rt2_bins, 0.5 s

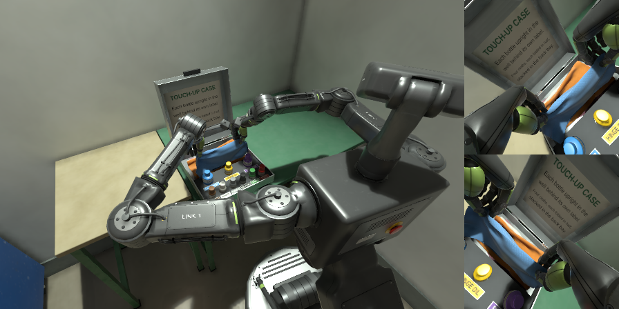R 460 148 920, -3 0 -100, 93 36 -3, 0, tips 16 42 122, 21 57 125, 4 57 125, -12 54 122, -28 55 109. L 433 322 926, -3 -2 -100, -100 4 3, 0, tips 15 -44 123, 21 -57 126, 4 -55 125, -13 -51 121, -28 -52 109. Base. Camera -196 409 1497, 69 -24 -68, -33 -94 -1

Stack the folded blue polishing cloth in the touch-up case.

0 146 132 114 129 125 126 255 128 128 128 128 128 128 128 128 128 128 128 128 128 128 128 146 131 114 127 124 128 255 128 128 128 128 128 128 128 128 128 128 128 128 128 128 128 128 128 128
